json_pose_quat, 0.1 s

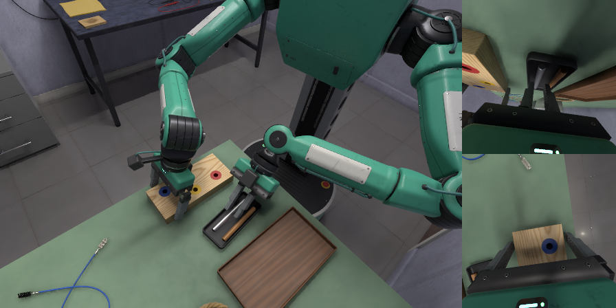R 717 -57 31, 31 -5 -95, -16 -99 0, 110. L 624 93 34, 71 -3 -70, 4 100 0, 21. Camera 890 259 617, -52 -38 -76, -65 76 7
{"right": {"position": [0.717, -0.057, 0.031], "rotation": [0.012, 0.984, -0.082, 0.159], "gripper": 0.110}, "left": {"position": [0.624, 0.093, 0.034], "rotation": [0.384, 0.016, 0.923, -0.007], "gripper": 0.021}}

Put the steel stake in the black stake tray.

{"right": {"position": [0.714, -0.058, 0.061], "rotation": [0.011, 0.984, -0.082, 0.160]}, "left": {"position": [0.621, 0.094, 0.062], "rotation": [0.385, 0.016, 0.923, -0.007]}}
